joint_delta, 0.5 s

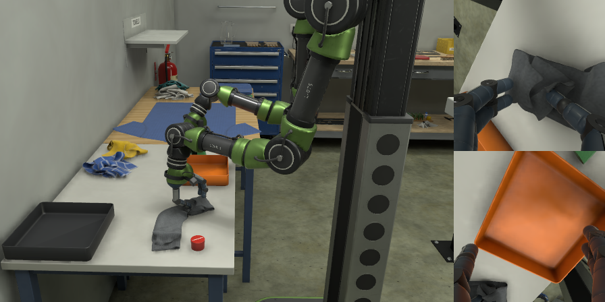R joints 15 -10 115 31 -80 129, 440 -263 106, -1 0 -100, -80 -60 1, 126, tips 0 -75 145, 12 74 147, -12 74 146. L joints -29 8 85 -11 -89 -114, 427 -19 37, -38 -28 -88, 70 53 -47, 41, tips 0 30 145, 12 -28 146, -12 -28 147. Torso joints 708. Base. Camera 319 1194 686, 0 -93 -37, -100 -1 1

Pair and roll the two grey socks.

Rt500500500i500500500m500500500 L421465548320528580502t500502500i500500500m500500500 B500500500
